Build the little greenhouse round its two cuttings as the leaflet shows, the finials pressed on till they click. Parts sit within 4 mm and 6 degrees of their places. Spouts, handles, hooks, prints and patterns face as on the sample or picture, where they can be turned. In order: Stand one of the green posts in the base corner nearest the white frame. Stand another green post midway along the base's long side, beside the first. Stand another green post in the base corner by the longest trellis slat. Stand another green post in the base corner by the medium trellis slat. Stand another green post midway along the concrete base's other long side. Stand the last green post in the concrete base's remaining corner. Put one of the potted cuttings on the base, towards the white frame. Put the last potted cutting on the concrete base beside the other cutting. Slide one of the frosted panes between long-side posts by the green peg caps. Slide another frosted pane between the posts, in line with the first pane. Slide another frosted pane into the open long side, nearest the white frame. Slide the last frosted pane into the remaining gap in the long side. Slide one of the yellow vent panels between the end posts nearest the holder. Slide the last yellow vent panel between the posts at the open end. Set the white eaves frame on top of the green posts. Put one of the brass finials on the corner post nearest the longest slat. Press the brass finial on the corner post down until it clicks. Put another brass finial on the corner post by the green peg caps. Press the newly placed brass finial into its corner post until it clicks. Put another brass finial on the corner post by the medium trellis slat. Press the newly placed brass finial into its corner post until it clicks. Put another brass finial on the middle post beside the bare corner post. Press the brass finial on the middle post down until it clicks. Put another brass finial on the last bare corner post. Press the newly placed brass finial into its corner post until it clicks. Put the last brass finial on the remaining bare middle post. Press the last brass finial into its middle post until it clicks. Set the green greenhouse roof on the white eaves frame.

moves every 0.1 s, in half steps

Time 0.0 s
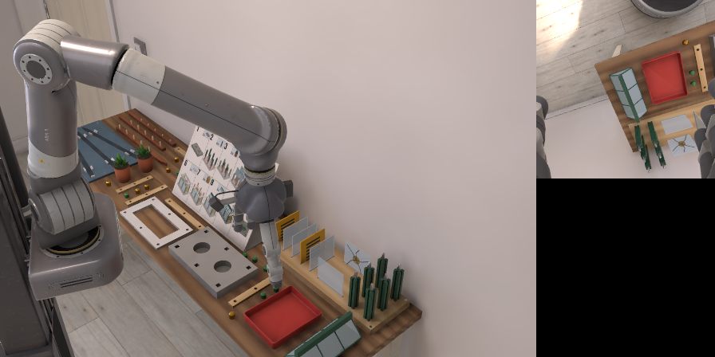C535 R491701476500600500472500596152t500408676i530590678m500590678r470590678e399600494

hold
Ri500503499r500503499
Ri500513494r500513494
Ri500520490r500520490
Ri500528482r500528482
Ri500522485r500522485
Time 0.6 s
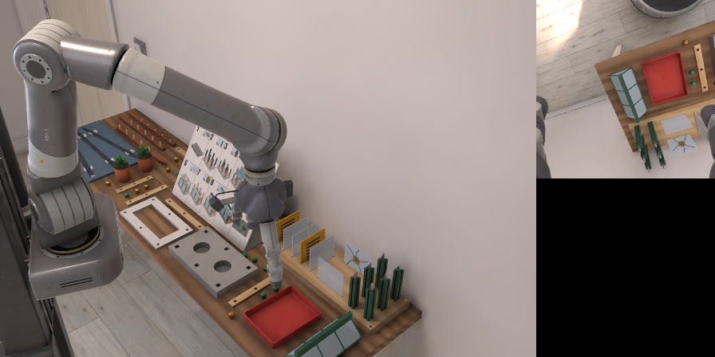C535 R491701476500600500472500596152t500408676i530609669m500590678r470609669e399600494

Ri500515489r500515489
Ri500508494r500508494
hold
Rt500501500m500499500
R502496502t500509500m500491500
R506488503t500512500m500488500
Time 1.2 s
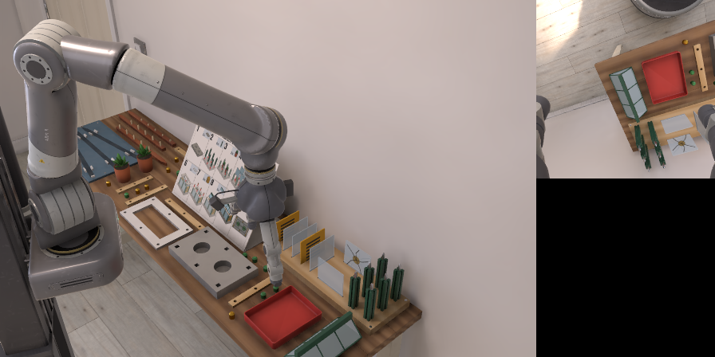C535 R492700477500600500472500596149t500412677i530625657m500585679r470625657e399600494

R513492508500498500500t500511500m500489500
R522506511500496500500t500509499m500490499
R530520514502494500500t500508499m500489499
R537526517502494500500t500507500m500489500
R539530521502494500500t500507500m500488500
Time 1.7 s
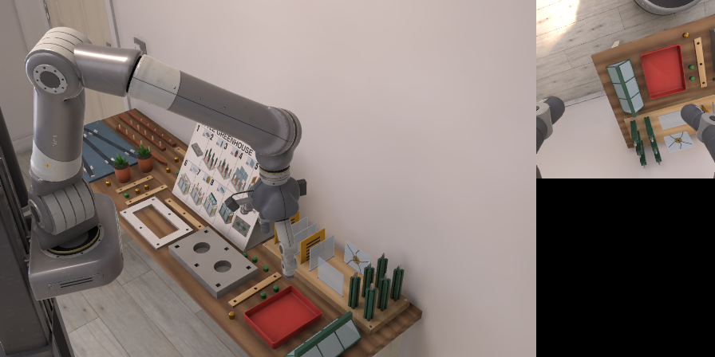C535 R499703480500600501468499595118t500425676i530625657m500567678r470625657e405602490

R541530523500492500500t500507500m500488500
R543530522500492500500t500508500m500488500
R543532522502492500500t500508500m500488500
R543532522502492500500t500508500m500488500
R543530522502494500500t500509500m500488500
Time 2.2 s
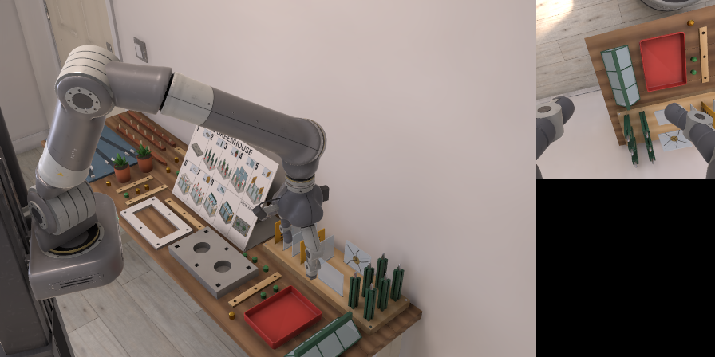C535 R511712487499600502461497592090t500436676i530625657m500549678r470625657e418609484

R541530523502494500500t500509500m500488500
R541532523502492500500t500510500m500488500
R541532521500492500500t500510500m500488500
R543532522500492498500t500510500m500488500
R543530522502492498500t500511500m500488500
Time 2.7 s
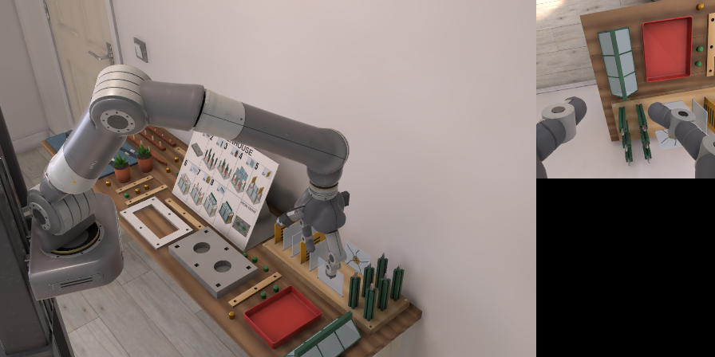C535 R523721493498600503454496589060t500449676i530625657m500532678r470625657e431617481

R541530523502494500500t500511500m500489500
R543532522502494500500t500512500m500495500
R543532522502492500500t500512500m500496500
R541530523502492500500t500513500
R541530521500494498500t500513499
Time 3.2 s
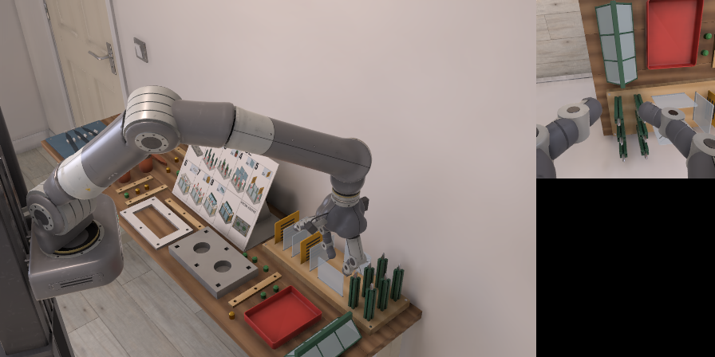C535 R535730499497600505448494585035t500465677i530625657m500523678r470625657e444628482

R543532522500494498500t500502499m500498499
R544532524502492500500t500510497i500497502m500484495r500497502
R543532522502492500500t500505500i500499500m500499500r500499500
R543530520500492500500t500504500i500501499m500503501r500501499
R543530522500492500500t500503501
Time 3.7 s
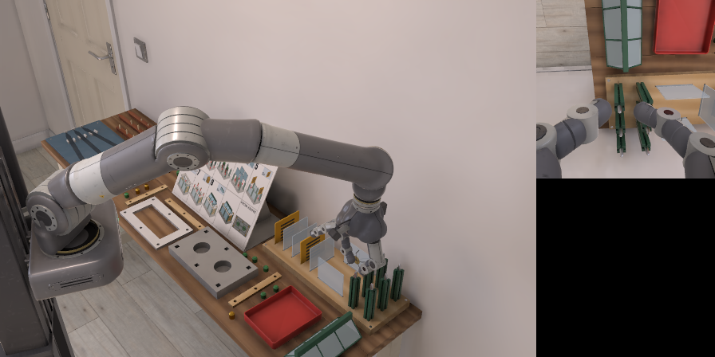C535 R547739505495600505442493581023t500473675i530624657m500520677r470624657e456640486

R541532523502494500500
R541532523502494500500
R539530519500494498500
R533528518500494498500
R524528513
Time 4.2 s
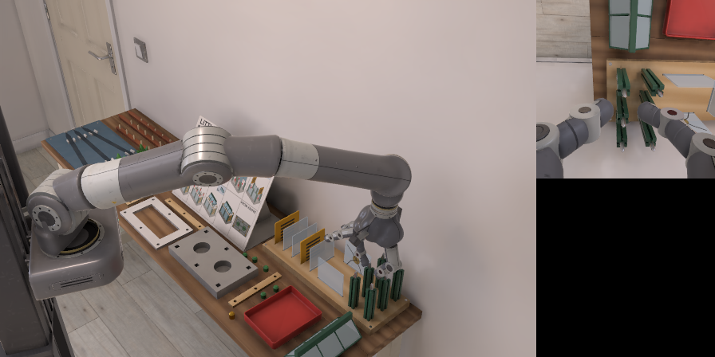C535 R557747510495600506438492578024t500475676i530625656m500522678r470625656e465654492

R513524506500498500500
R504518501
R500510500
R498504500
R500500500
hold
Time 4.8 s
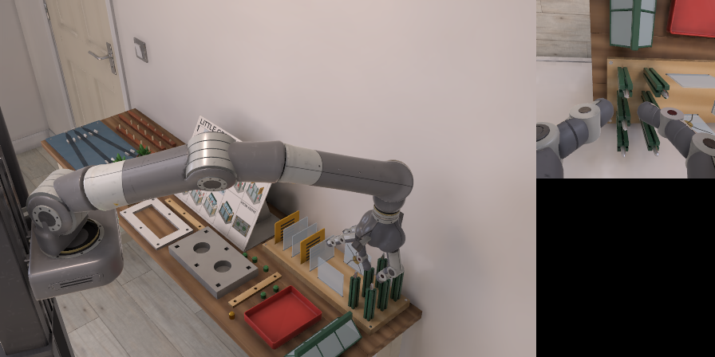C535 R559751511495600506437492577024t500475676i530625656m500522678r470625656e467658493

hold
R501510504
R501526510
R502542512502498500500
R502548512e509528493
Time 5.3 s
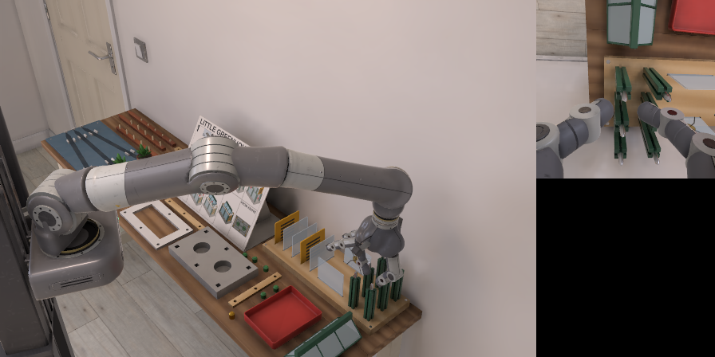C535 R559757513495600506437492577024t500475676i530625656m500522678r470625656e468661494

R501550508
R500554502
R500548502
R500534500t500501500m500499500
R500518500t500505500m500495500
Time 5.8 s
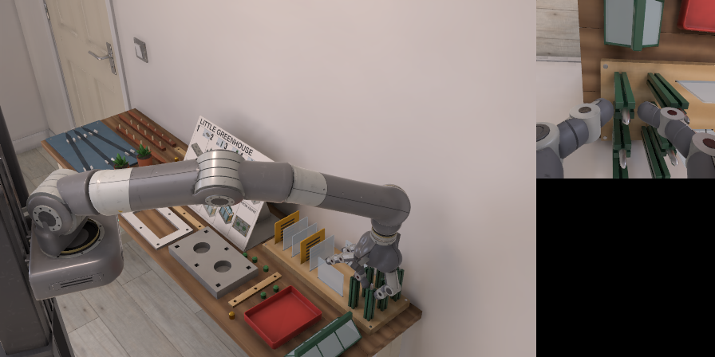C535 R559769513495600507437491577023t500476676i530625656m500522678r470625656e470668493

R500508500
R500502500t500505500m500495500
R500502500t500501500m500499500
Rt500514494i500496504m500478490r500496504
Rt500526487i500493506m500459477r500493506
Rt500535480i500493506m500450466r500493506
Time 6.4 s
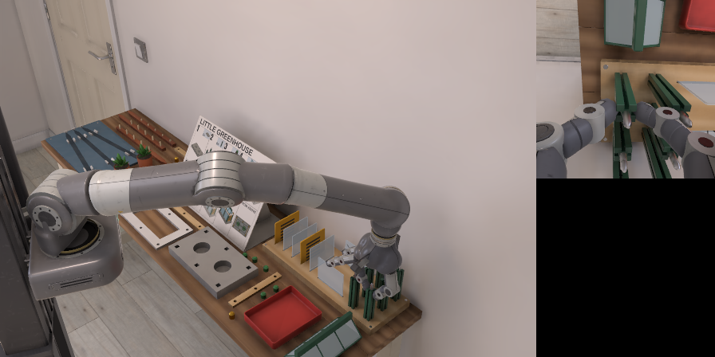C535 R559770514495600507437492577013t500480675i530622659m500517677r470622659e471669493

Rt500533481i500492506m500451467r500492506
Rt500533482i500492506m500451467r500492506
R500482500i500492506r500492506
R500456500i500492505m500450467r500492505
R500428498i500492505r500492505
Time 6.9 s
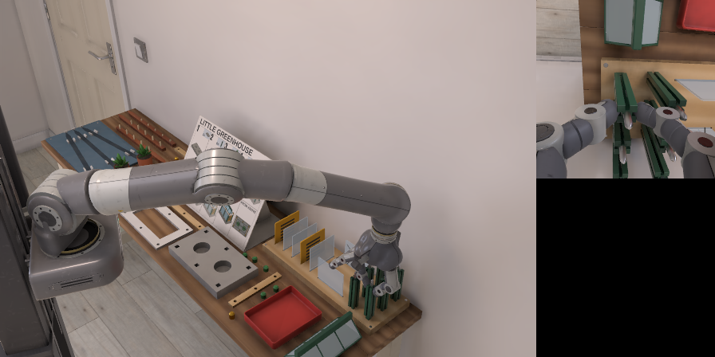C535 R559766514495600507437492577012t500482674i530611668m500517677r470611668e470666493

R498408498i500492505r500492505
R498398500i500492505r500492505
R494396503i500492504r500492504
R479402511
R461412521
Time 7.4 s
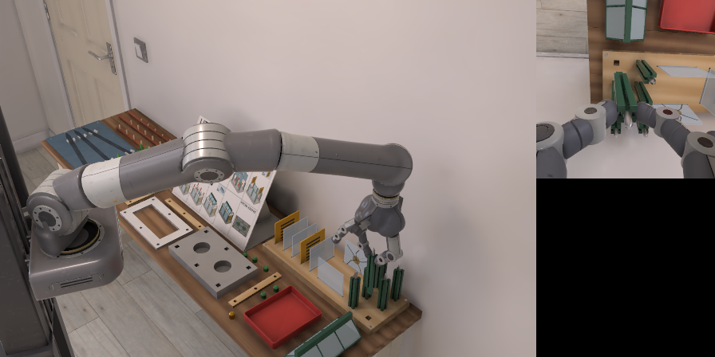C535 R557739514495600507437492577012t500482674i530599675m500517677r470599675e464652494

R438436533i500496502r500496502
R419466543e448422485
R412494548e448432485
R410512551e453442492
R410520549
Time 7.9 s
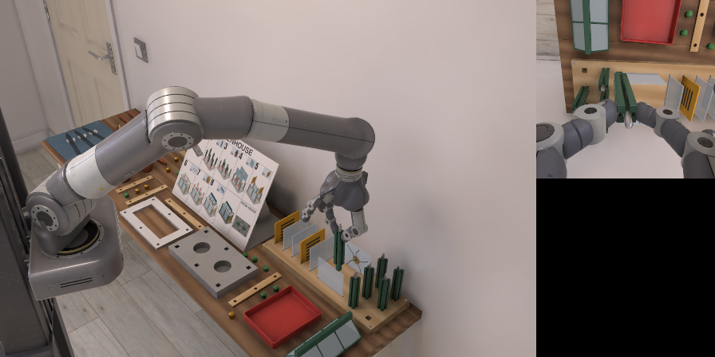C535 R538731525496600506437492577012t500482674i530595676m500517677r470595676e450631491

R410520549
R410520549
R409520547
R410520549
R410520549
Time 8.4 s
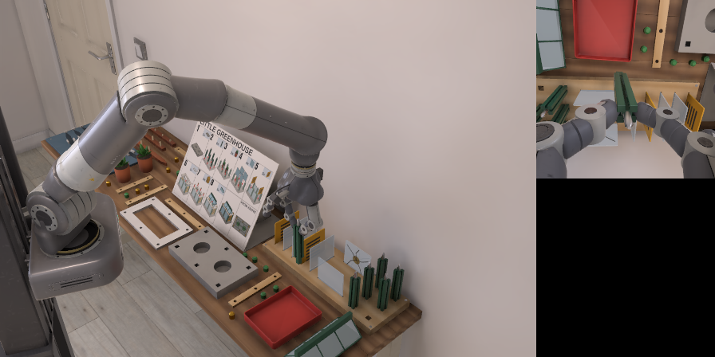C535 R511738540495600506437492577012t500482674i530595677m500517677r470595677e439619494

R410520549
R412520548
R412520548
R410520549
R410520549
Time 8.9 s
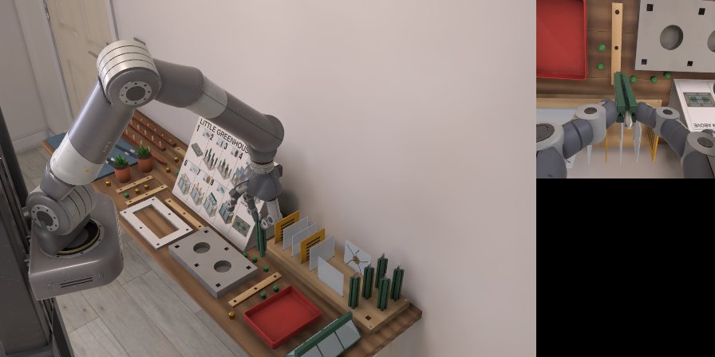C535 R486743554495600506437492577012t500482674i530595677m500517677r470595677e430612500

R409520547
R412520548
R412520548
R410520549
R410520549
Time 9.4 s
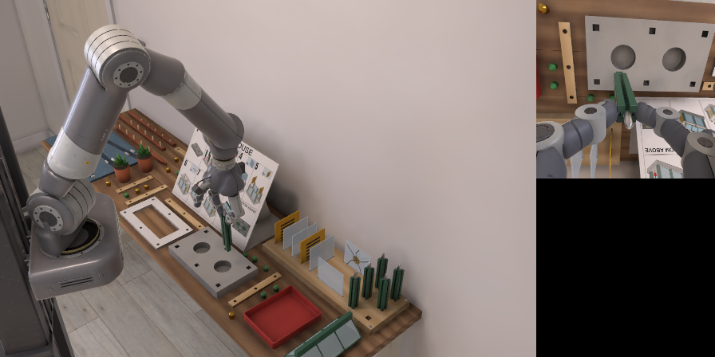C535 R461749567495600506437492577012t500482674i530595677m500517677r470595677e424608509

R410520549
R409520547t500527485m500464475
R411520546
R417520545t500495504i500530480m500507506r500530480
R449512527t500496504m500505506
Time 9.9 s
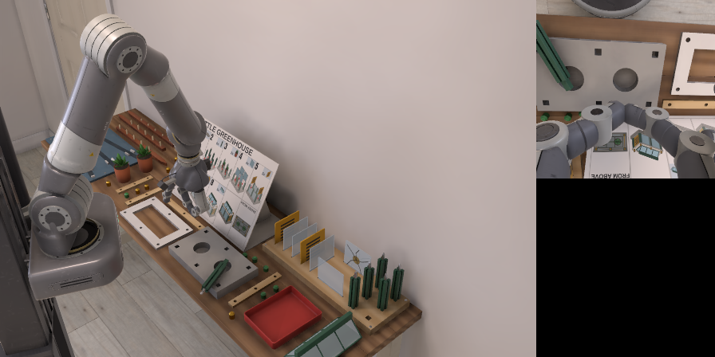C535 R437755581495600506437492577000t500488672i530600674m500506673r470600674e421607521

Rt500498504
Rt500501502m500499502
R500500498500500500500t500498500m500505500
R503498492498498500500t500489500m500514500
R509496477498494500500t500488500
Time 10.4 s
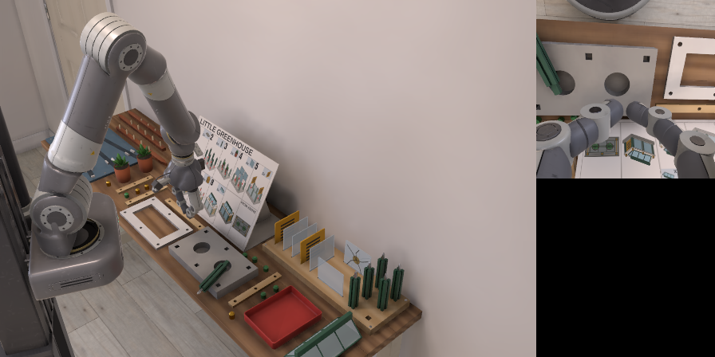C535 R434755582495600506437492577002t500485676i530624657m500511678r470624657e420607521

R518510453496488501500
R523532434494484501500
R526546426492482501500
R530550421492480501500
R529550417492480501500
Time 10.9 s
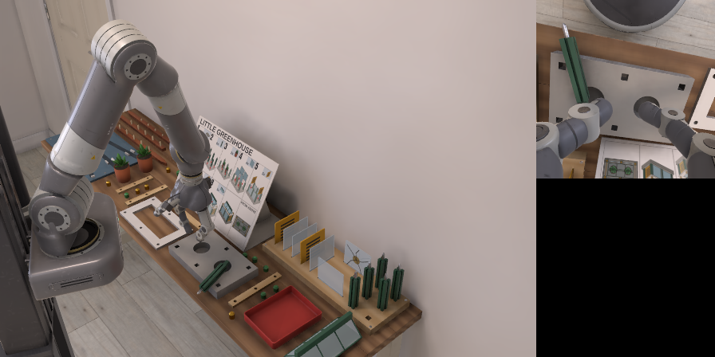C535 R441764563493600500425495566026t500474676i530624657m500524678r470624657e427610517

R529550417492480499500
R528548424492480499500
R525546430492482499500
R517542449494488499500
R509536475496494499500
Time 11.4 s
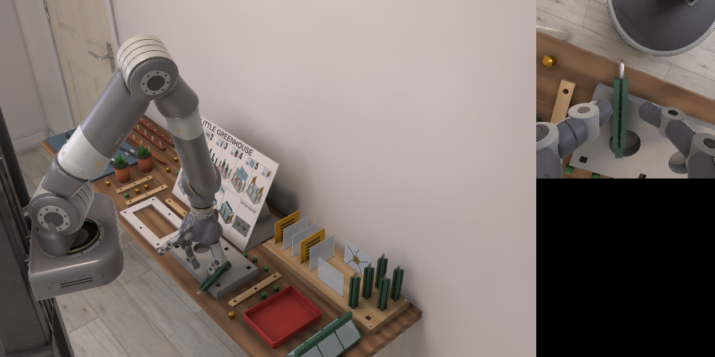C535 R447777543493599492415498553026t500474676i530624657m500524678r470624657e437617515

R503522494
hold
hold
hold
R500514498
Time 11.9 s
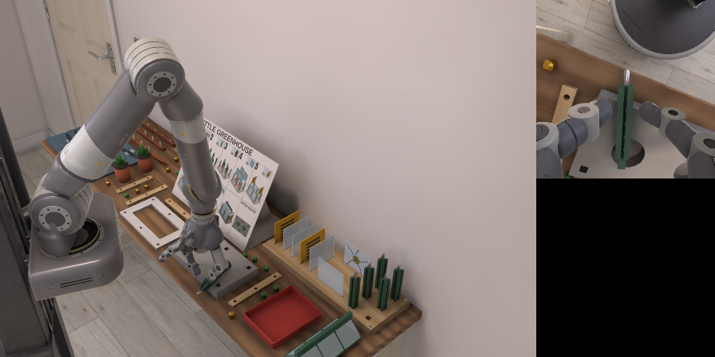C535 R448780543494599491415499552026t500474676i530624657m500524678r470624657e439618518

R497528496500500498500
R498536498
R498536498
R500528500
R500518500t500505500m500495500
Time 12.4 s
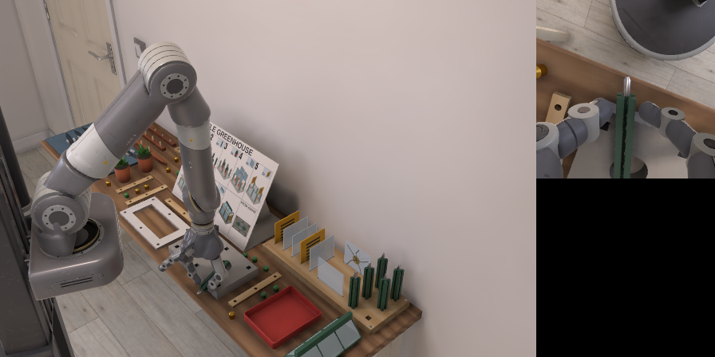C535 R448789542495599491415500552026t500474676i530624657m500524678r470624657e444624526

R500510500t500506500
R500504500m500495500
R500502500t500506500m500494500
R500502500t500506498i500500501m500490497r500500501
Rt500519491i500496504m500470485r500496504
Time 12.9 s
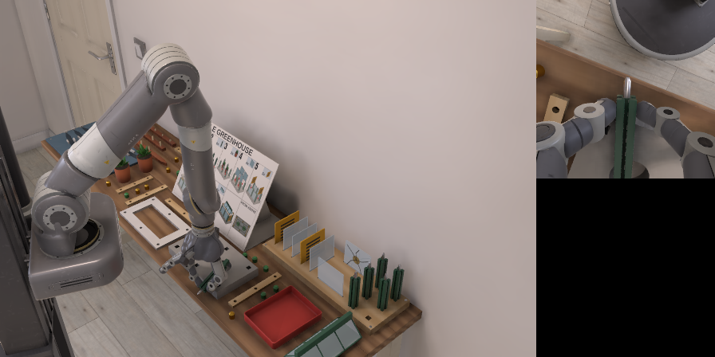C535 R448791542495599491415500552016t500480676i530625657m500519679r470625657e445625528

Rt500531483i500493506m500454470r500493506
Rt500535480i500493506m500449465r500493506
Ri500492506r500492506
R500500500500502500500i500492506r500492506
R502496498500512500500t500533482i500492506r500492506
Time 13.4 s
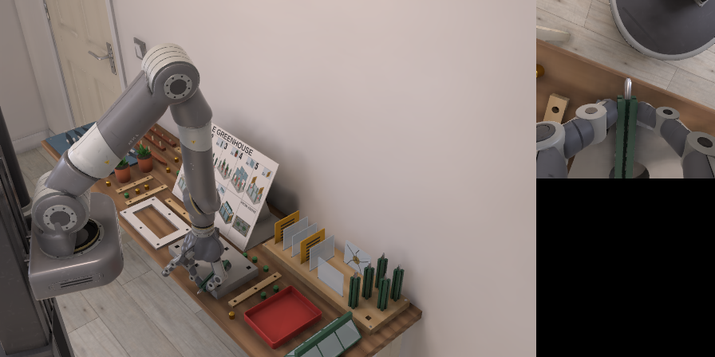C535 R448791542495599491415500553012t500482675i530615665m500518678r470615665e445625528

R503494496500524500500i500492505r500492505
R503496496500532500500i500492505r500492505
R503498496500534500500i500492505r500492505
R503502496500530500500i500492505r500492505
R503504496500524500500
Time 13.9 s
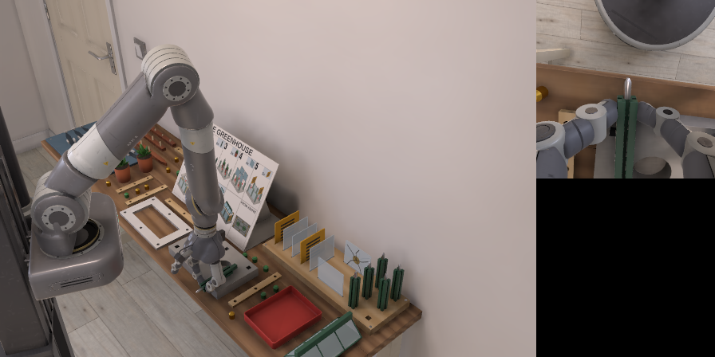C535 R448790541493599493433500574012t500482675i530603673m500518678r470603673e446625525

R503502496500512500500
hold
R500500500
hold
Rt500531484i500499500m500451469r500499500
Rt500526487i500498501m500457475r500498501
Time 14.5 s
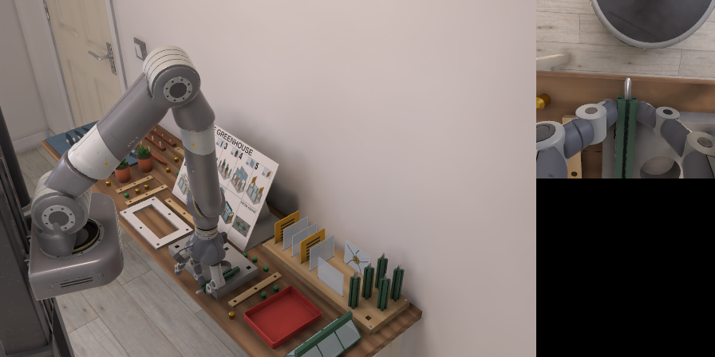C535 R449791541492599493437501577012t500482675i530599675m500518678r470599675e446626524

R500496500t500521490i500496502m500464481r500496502
R503484504t500516494i500494503m500472487r500494503
R505472505t500511497i500494503m500480492
R507466505t500505499i500497501m500488496
R509464507t500504499i500500499m500491497r500500499
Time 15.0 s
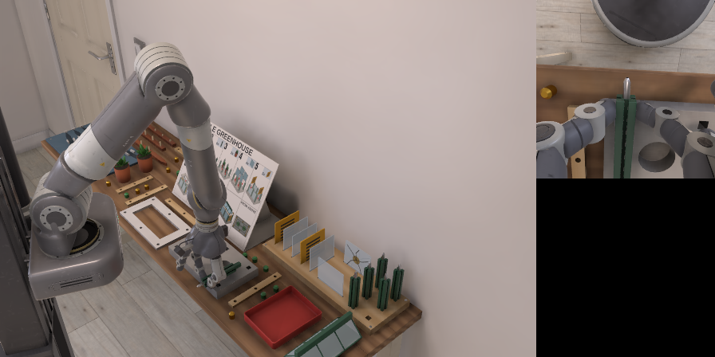C535 R450784542492599493436501577015t500480676i530592678m500518678r470593678e443622520

R511466509t500504499i500503498m500493498r500503498
R513468510t500503499i500507496m500494498r500506496
R514468512i500510495m500495498r500510495
R516468512t500503499i500512494m500496498r500512494
R516470514t500502499i500512493r500512493
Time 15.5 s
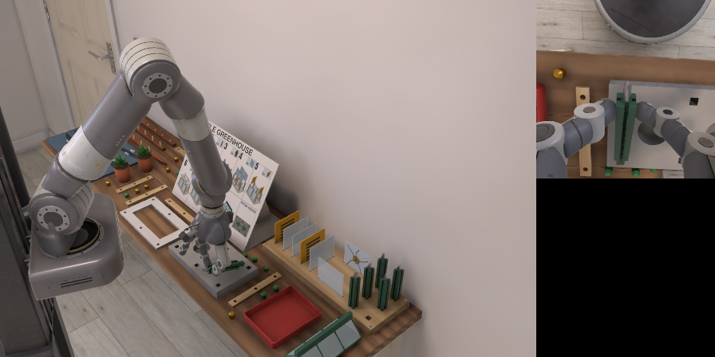C535 R454775545492599493436501577016t500479676i530604672m500519678r470604672e438617514

R518474516i500510494r500511494
R521476517i500509494m500496499r500509494
R521476517i500507495m500497499r500507495
R523478519i500506496r500506495
R525480519i500504497r500508493
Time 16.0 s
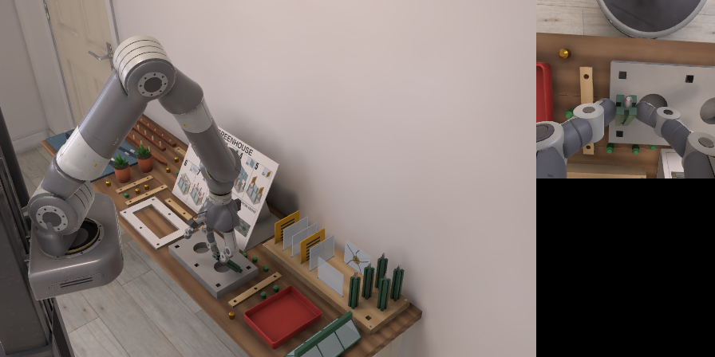C535 R460769550492599493436500577017t500479676i530616664m500519678r470613667e436615512

R525484521i500503498
R525486521r500507494
R525488523i500502499
R528488525
R527492523m500497499r500506495
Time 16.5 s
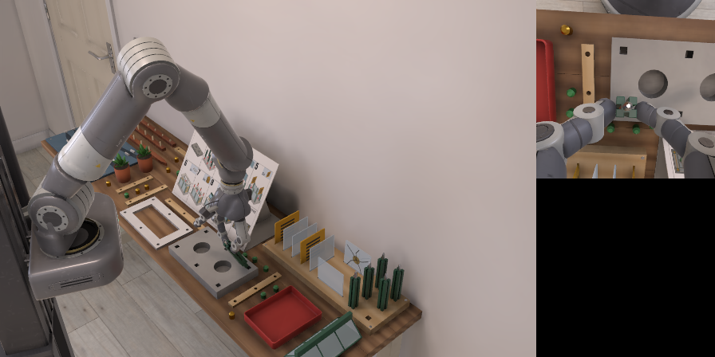C535 R466765555492599493436500577017t500479676i530619662m500519678r470616664e437617513

R527494523i500502498
R527496521
R523498519
R512498511i500499500
hold
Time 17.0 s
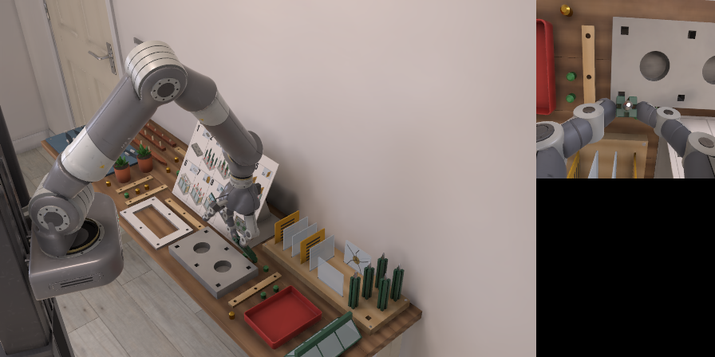C535 R472764560492599493436500577017t500479676i530620661m500519678r470619662e440619515

hold
Rt500510496i500499501m500485494
R500498500t500522491i500497503m500467484r500500499
Rt500533483i500494504m500452470r500497502
R500496500t500536480i500492506m500449466r500495504
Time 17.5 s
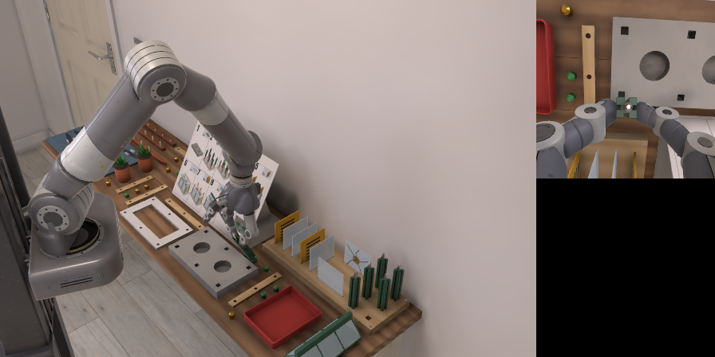C535 R472764560492599493436500577013t500481675i530615664m500517677r470613666e440619515

Ri500492505r500496503
Rt500534481i500492505r500497502
Ri500492505r500497502
Ri500492505r500497502
R500496500i500492504r500496502
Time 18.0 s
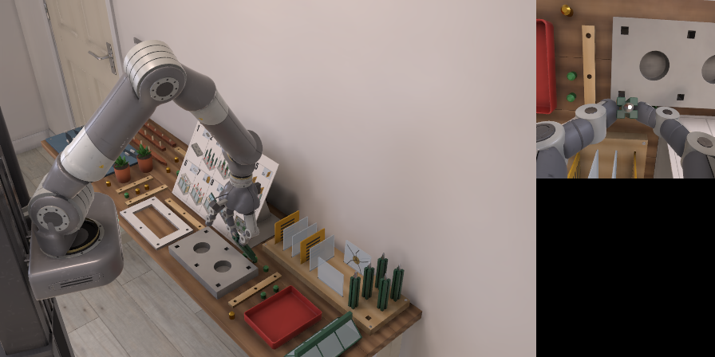C535 R472763560492599493436500577012t500482675i530603672m500517677r470609670e440619515

R500478500i500492504r500497502
R498458500i500492504r500497502
R485458508498502502500r500496502
R468470518495502507500r500498501
R450488533494500513500
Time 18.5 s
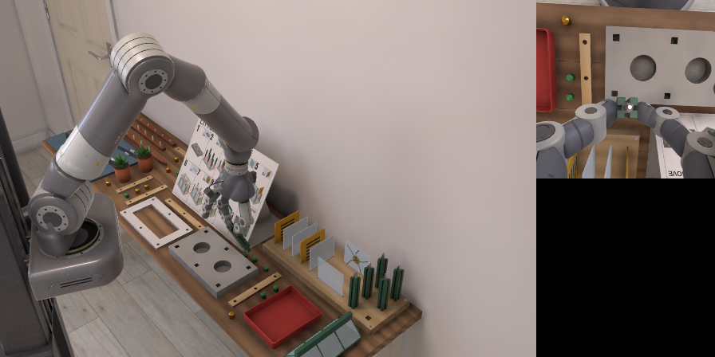C535 R468755563489599491437500578012t500482675i530595676m500517677r470603673e435615514

R433502543492500517500r500498501
R422510547488500518500
R420510549489500520500
R418510551491500519500r500498501
R420510549491500519500
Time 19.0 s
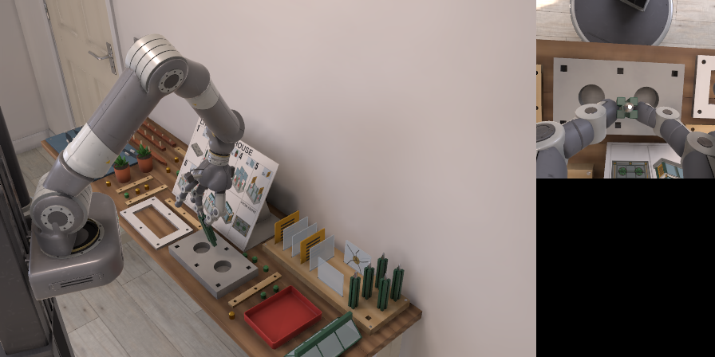C535 R445757577472594482437496578012t500482675i530594676m500517677r470601674e439620525

R420508549489502520500e528536543
R420508549489502520500r500498501
R426510546490502517500
R435512539492502515500
R457518526495500511500
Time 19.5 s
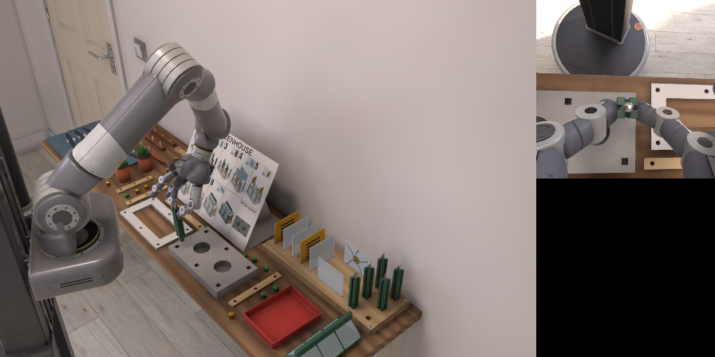C535 R425760589457586473439494579012t500482675i530594676m500517677r470599675e445629537

R480524513499500506500
R495516505
R498506500
hold
hold
hold
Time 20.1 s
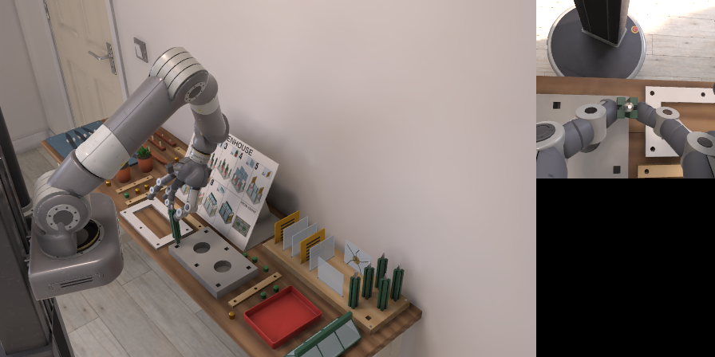C535 R424763590456586473439493579012t500482675i530594676m500517677r470599675e447633540

R499502496498502500500
R497506494
R497508492498502500500
R497510494
R500510498
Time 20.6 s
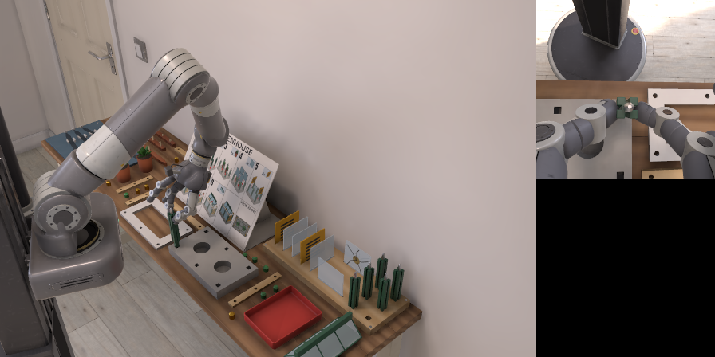C535 R423765589455585473440494580012t500482675i530594676m500517677r470599675e448634541

R500510500
R500512502
R500512500
R500512500
R500514500
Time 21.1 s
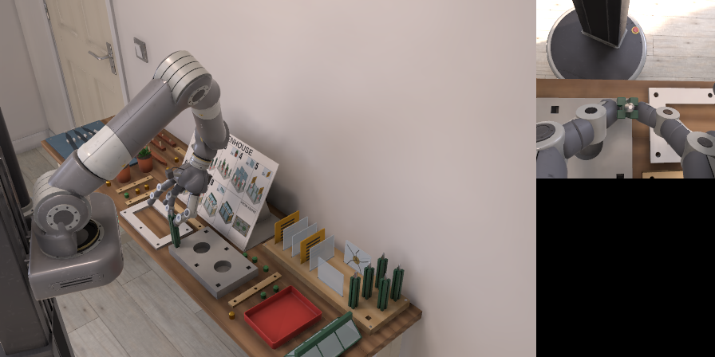C535 R423768589455585473440494580012t500482675i530594676m500517677r470599675e449635542

R500516500
R500516498
R500516498
R500516498
R500518498
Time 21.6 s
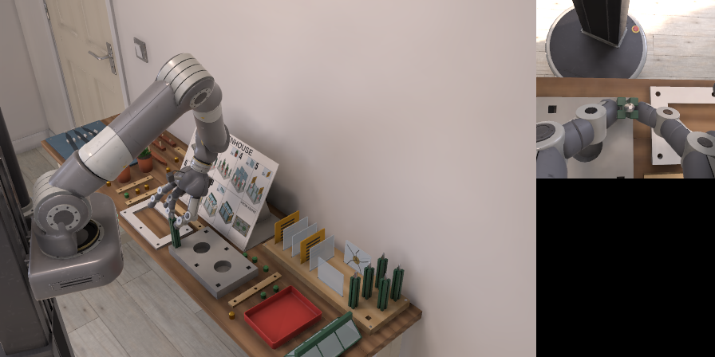C535 R423770589455585473440494580012t500482675i530594676m500517677r470599675e450637543

R500516498
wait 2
R500508500t500519491m500469485r500499500
R500506500t500502499m500496499r500499500
R500504500t500499500m500501500r500501500
R500496498t500498500m500502500r500501500
